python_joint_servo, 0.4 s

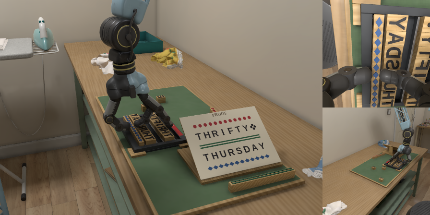R joints -34 77 -1 128 1 -30 13, 372 198 43, 9 3 -100, 93 35 10, 11, tips 0 -19 158, 30 108 170, 0 15 159, -30 103 172. Torso joints 843. Camera 452 -630 484, 0 91 -41, 100 0 1
arm.servo_j([-0.600, 1.340, -0.014, 2.231, 0.018, -0.523, 0.220])
arm.gripper.move(0.011)
arm.move_thumb(0.000, -0.019, 0.158)
arm.move_index(0.030, 0.108, 0.170)
arm.move_middle(0.000, 0.015, 0.159)
arm.move_ring(-0.030, 0.103, 0.172)
torso.move(0.843)

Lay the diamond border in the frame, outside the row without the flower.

arm.servo_j([-0.580, 1.255, -0.018, 2.280, 0.032, -0.480, 0.232])
arm.gripper.move(0.016)
arm.move_thumb(0.000, -0.021, 0.158)
arm.move_index(0.030, 0.114, 0.166)
arm.move_middle(0.000, 0.018, 0.159)
arm.move_ring(-0.030, 0.112, 0.167)
